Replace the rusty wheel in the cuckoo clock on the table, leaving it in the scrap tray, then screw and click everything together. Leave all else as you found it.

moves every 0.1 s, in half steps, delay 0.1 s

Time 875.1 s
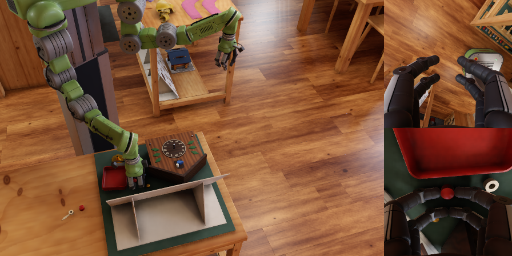C546 R452811474510600500497500600020t518482630i518518631m482509629r482492630e392758529 L547761617500600500432500426029t518523646i518478647m482478647r482522647e476726621

R499446499t500495500i500506500
R501422501t500501499i500500499r500493500
R511408505500496500500i500498500
R524404509500492503500t500502500
R549420516499486504500
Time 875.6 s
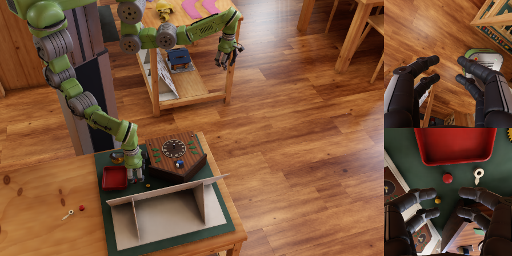C546 R454793475510599500495501600031t518477630i518523631m482522631r482478630e395750527 L547761617500600500432500426029t518523646i518478647m482478647r482522647e476726621

R576452522500478506500
R593480527500472506500
R599492530499472507500
R600498531497472506500
R599498530499470504500
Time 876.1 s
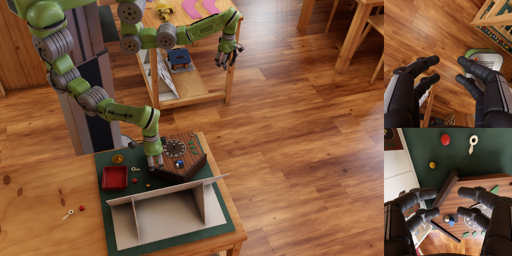C546 R473784481505600501477500597030t518477630i518523631m482522631r482478630e409742524 L548761616500600500432500426029t518523646i518478647m482478647r482522647e476726621

R593504530500472503500
R584512527499474501500
R564524519499480501500
R539534512499488499500
R517532505500494497500
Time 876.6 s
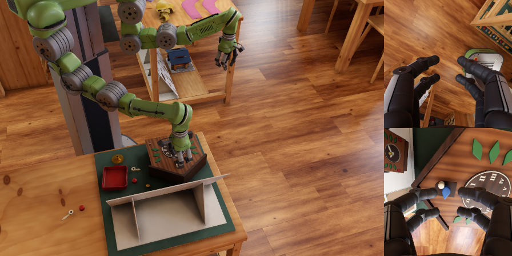C546 R497788488499600501454499589030t518477630i518523631m482522631r482478630e428734522 L548761617500600500432500426029t518523646i518478647m482478647r482522647e475726621

hold
hold
hold
hold
R497514500t500502500i500498500m500498500r500502500
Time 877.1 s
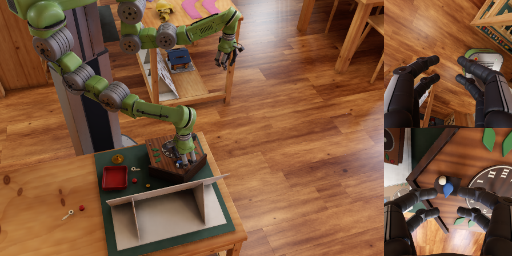C546 R498791489500600500452500588030t518477630i518523631m482522631r482478630e428735522 L547761617500600500432500426029t518523646i518478647m482478647r482522647e475726621

R496528502t500504499i500494498m500494498r500505498
R494528500t500502500i500498500m500498500r500501500
R494518500t500504498i500493497m500494497r500506497
R497508500t500499501i500502501m500502501r500499501
hold
